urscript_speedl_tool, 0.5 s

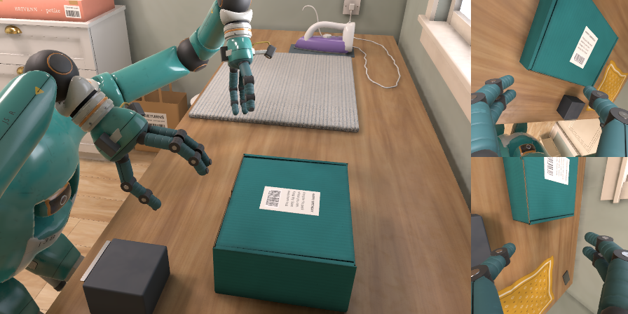R -95 373 527, 70 71 -10, 70 -70 -10, 99, tips 0 -59 145, 12 58 147, -12 57 147. L 19 385 837, 9 88 -46, 17 -47 -86, 100, tips 0 59 146, 12 -58 146, -12 -58 147. Base. Camera 1382, 0 53 85, 100 0 0

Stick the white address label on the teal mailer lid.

speedl(in_tool([0.000, 0.000, 0.000, 0.00, 0.00, 0.00]), a=5) # right
rq_move(52) # right
set_thumb([0.000, 0.000, 0.000]) # right
set_index([0.000, 0.000, 0.000]) # right
set_middle([0.000, 0.000, 0.000]) # right
speedl(in_tool([-0.022, -0.097, -0.064, -0.01, -0.08, 0.17]), a=5) # left
rq_move(54) # left
set_thumb([0.000, 0.000, 0.000]) # left
set_index([0.000, 0.000, 0.000]) # left
set_middle([0.000, 0.000, 0.000]) # left
set_base([0.000, 0.000, 0.000])
